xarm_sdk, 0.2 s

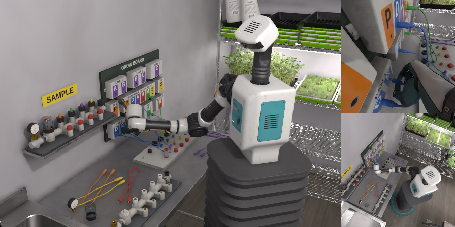R 422 -589 102, 49 -26 -83, -71 -67 -21, 0, tips 17 35 106, 19 56 108, 6 45 62, -10 44 56, -22 42 51. Base. Camera 602 1132 975, -22 -89 -40, -97 24 0
arm.set_servo_cartesian([422.4, -588.6, 102.1, -165.5, -31.1, -54.5])
arm.set_gripper_position(2)
arm.move_thumb(17.4, 35.1, 106.1)
arm.move_index(18.6, 55.7, 107.9)
arm.move_middle(6.5, 44.8, 62.4)
arm.move_ring(-10.0, 43.5, 56.0)
arm.move_little(-21.8, 42.3, 50.9)
base.move(0.0, 0.0, 0.0)

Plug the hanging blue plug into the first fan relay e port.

arm.set_servo_cartesian([421.9, -589.5, 106.2, -165.5, -31.1, -54.5])
arm.move_thumb(21.4, 59.1, 89.1)
arm.move_index(23.6, 33.8, 91.9)
arm.move_middle(6.5, 44.8, 62.5)
arm.move_ring(-10.3, 44.2, 55.3)
arm.move_little(-21.9, 42.8, 50.6)
base.move(0.1, 0.0, 0.0)
